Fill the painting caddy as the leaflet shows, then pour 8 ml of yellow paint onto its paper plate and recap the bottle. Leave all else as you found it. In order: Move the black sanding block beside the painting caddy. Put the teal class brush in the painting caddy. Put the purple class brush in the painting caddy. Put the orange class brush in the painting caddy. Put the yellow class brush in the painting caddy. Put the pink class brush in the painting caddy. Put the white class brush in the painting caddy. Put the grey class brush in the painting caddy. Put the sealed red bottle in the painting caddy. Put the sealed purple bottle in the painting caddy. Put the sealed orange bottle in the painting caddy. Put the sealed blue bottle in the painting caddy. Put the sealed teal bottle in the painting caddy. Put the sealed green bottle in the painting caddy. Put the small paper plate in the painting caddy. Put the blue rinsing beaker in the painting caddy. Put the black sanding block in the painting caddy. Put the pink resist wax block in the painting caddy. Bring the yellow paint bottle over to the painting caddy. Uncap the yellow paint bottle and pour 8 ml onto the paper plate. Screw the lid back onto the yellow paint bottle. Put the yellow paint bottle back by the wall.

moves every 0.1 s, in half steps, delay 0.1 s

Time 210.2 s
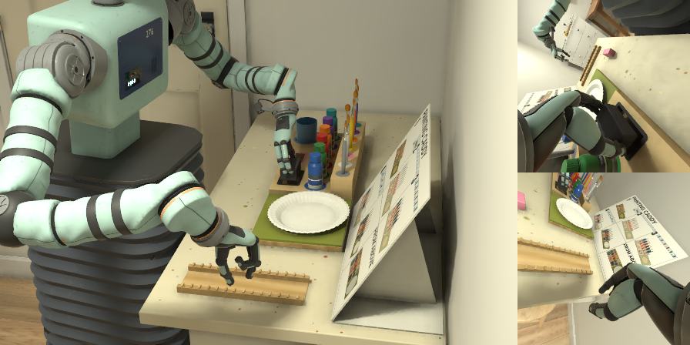C526 R484665489500600500587500550012t513522604i513556606m505536562e395634490 L512680625527596494523500597064t513498604i518421605m503421605e471648712

L498510501
L499506503
hold
hold
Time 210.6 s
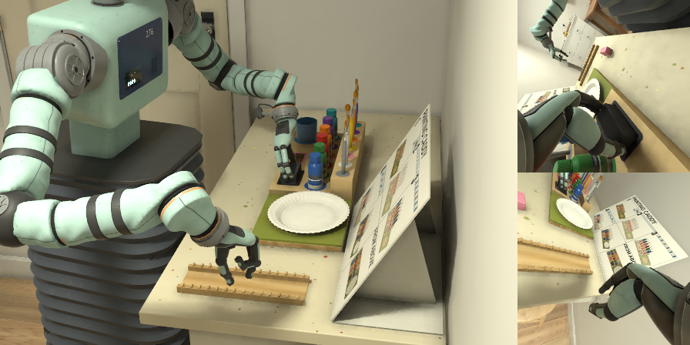C526 R484665489500600500587500550012t513522604i513556606m505536562e395634490 L512682625528596493523500597064t513498604i518421605m503421605e469649711

hold
L498502501
L498506501
L498508501
L498508501
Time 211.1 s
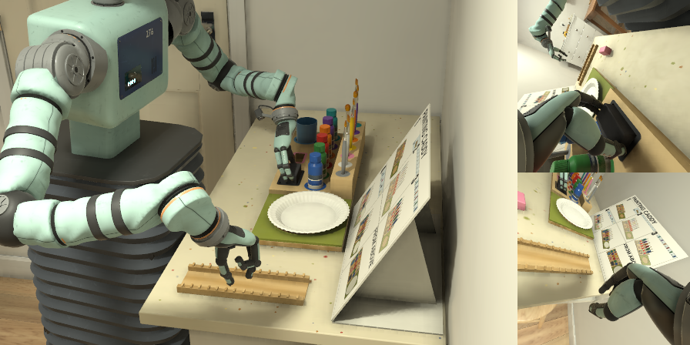C526 R484665489500600500587500550012t513522604i513556606m505536562e395634490 L512683625528596493523500597064t513498604i518421605m503421605e469649711

L498504501
hold
hold
L498498501t500480499i500514500m501508500
L498500501t500493500i500505500m500503500
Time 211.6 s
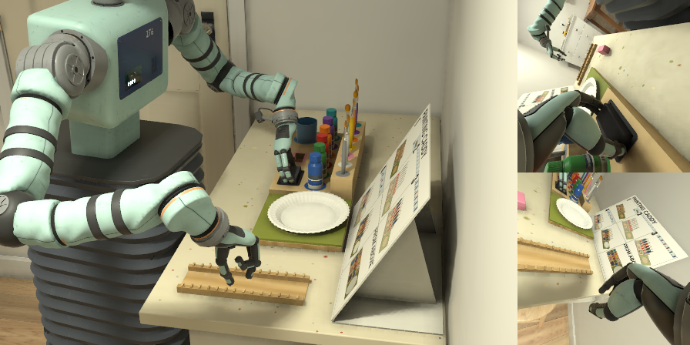C526 R484665489500600500587500550012t513522604i513556606m505536562e395634490 L512685625528596493523500597064t513498604i518421605m503421605e468650711

L499498503t500501500i500499500m500499500
L499496503t500501500i500498500m500498500
Lt500501500i500498500m500498500
L500490500t500501500i500498500m500498500
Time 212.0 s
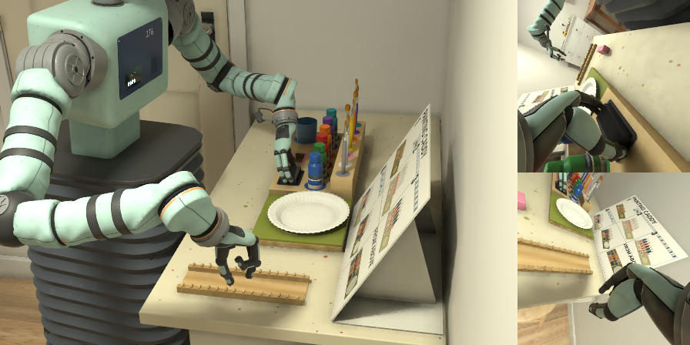C526 R484665489500600500587500550012t513522604i513556606m505536562e395634490 L512685625528596493523500597069t513500604i518419605m503419605e468650711

L500466500t500506500i500495500m500495500
L499442496500502500500t500500501i500502501m500503501
L500428478507510502500t500492501i500506501m500503500e568470487
L504426458515520505500t501480500i499513501m500507500e603464461
